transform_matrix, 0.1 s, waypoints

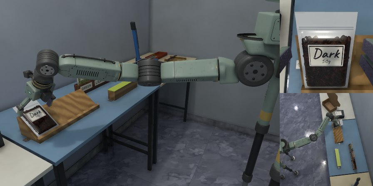R 1006 218 107, 56 -12 -82, -21 -98 0, 105. Base. Camera 377 769 484, 29 -87 -40, -95 -32 0
matrix: 0.802 -0.211 0.559 1.006 -0.172 -0.977 -0.123 0.218 0.572 0.002 -0.820 0.107; gripper: 0.105
base: 0.000 0.000 0.000

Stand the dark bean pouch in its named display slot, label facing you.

matrix: 0.801 -0.211 0.561 1.007 -0.172 -0.977 -0.122 0.217 0.574 0.001 -0.819 0.105
